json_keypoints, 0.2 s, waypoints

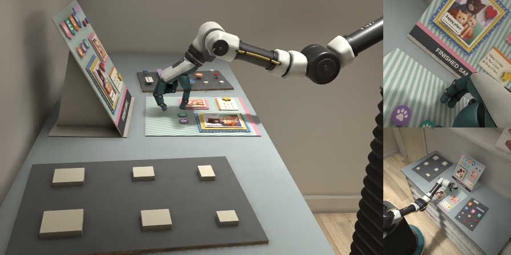R 719 -281 34, 0 0 -100, 99 -17 0, 36, tips 15 21 124, 24 72 126, 6 72 125, -10 40 66, -22 39 60. Base. Camera 1007 960 506, -25 -89 -39, -97 25 4
{"arm": {"points": [719.1, -280.9, 153.9, 691.2, -276.6, 34.0, 746.0, -286.0, 33.8], "thumb": [14.7, 21.3, 124.4], "index": [23.9, 71.7, 125.6], "middle": [6.3, 72.0, 125.2], "ring": [-10.0, 40.3, 65.9], "little": [-21.7, 39.0, 59.6]}, "base": [0.0, 0.0, 0.000]}

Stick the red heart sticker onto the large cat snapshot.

{"arm": {"points": [703.5, -314.5, 170.9, 676.1, -309.2, 50.9, 730.8, -322.0, 51.0], "thumb": [14.8, 21.5, 124.5], "index": [23.9, 71.8, 125.5], "middle": [6.3, 72.3, 125.2], "ring": [-10.0, 40.4, 65.7], "little": [-21.4, 38.9, 59.6]}, "base": [-0.1, 0.1, 0.000]}
